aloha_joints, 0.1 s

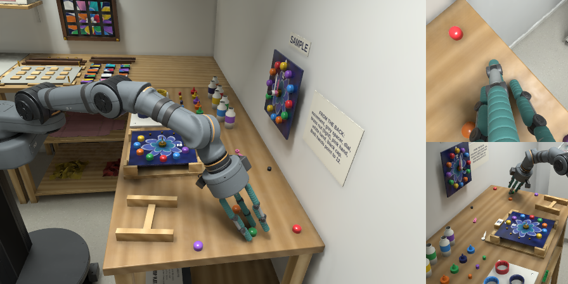R joints 13 20 66 41 -8 47 -49, 782 -389 13, 48 -26 -84, -4 -96 27, 42. Torso joints 643. Camera 551 -884 591, 18 83 -52, 98 -17 6
[0.222, 0.355, 1.150, 0.713, -0.145, 0.822, -0.862, 0.33, 0.643]

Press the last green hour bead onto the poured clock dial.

[0.219, 0.358, 1.150, 0.717, -0.143, 0.817, -0.862, 0.33, 0.643]
